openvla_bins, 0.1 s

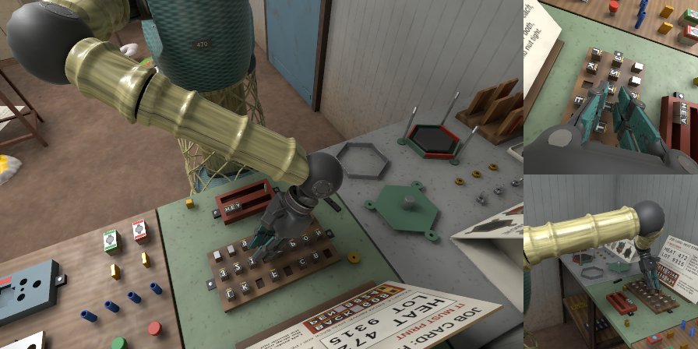R 1 168 646, -46 72 51, -38 -69 62, 19. Base. Camera 1529, -6 -65 -76

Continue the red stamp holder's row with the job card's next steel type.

123 113 123 128 128 128 19 128 128 128
